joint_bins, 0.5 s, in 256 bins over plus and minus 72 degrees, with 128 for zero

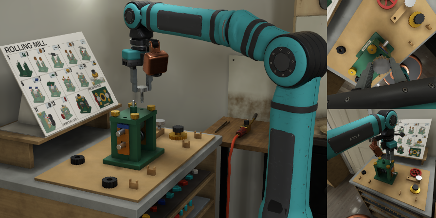R joints 27 -7 95 0 92 -166, 525 -238 227, 0 0 -100, -66 -75 0, 38. Camera -54 1172 576, 33 -91 -27, -94 -34 0

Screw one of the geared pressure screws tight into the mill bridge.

128 128 130 128 126 128 66
